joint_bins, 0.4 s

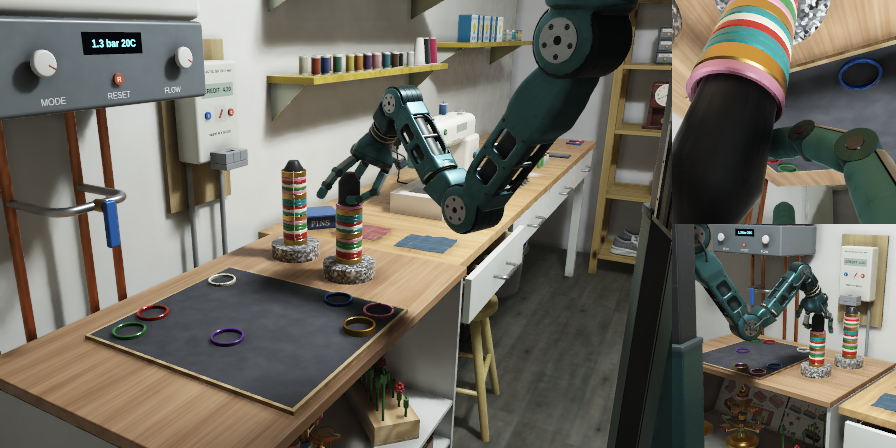R joints 43 27 111 1 -97 -142, 469 -276 181, 36 23 -91, -33 94 11, 99, tips 0 -84 151, -5 -3 142, -73 42 153. Torso joints 683. Base. Camera 224 960 523, 21 -93 -30, -98 -22 0

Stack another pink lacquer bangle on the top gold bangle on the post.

119 128 141 132 132 120 177 128 128 128 128 128 128 128 128 128 128 128 128 128
